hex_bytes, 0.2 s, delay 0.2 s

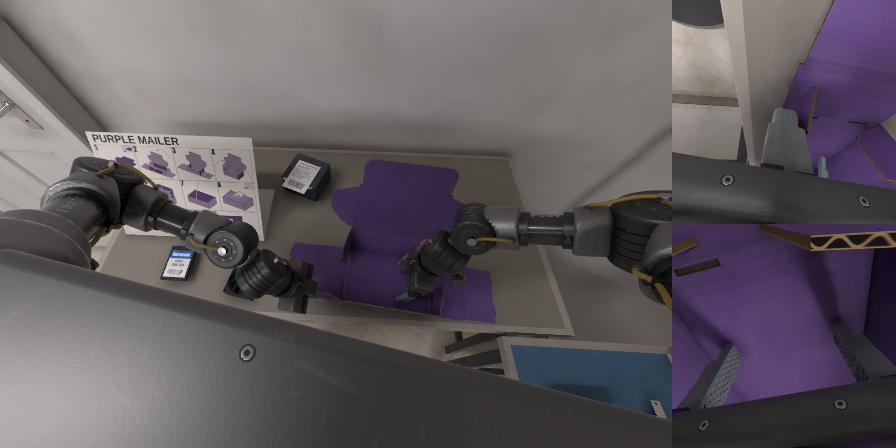R 180 733 252, -24 97 4, -16 0 -99, 90. L -43 697 201, 49 87 5, 13 -13 98, 0. Base. Camera 1550, 0 86 51, 100 0 0

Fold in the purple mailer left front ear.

8008008008008008002DE69A8638D986B80E7EAFFE800800800
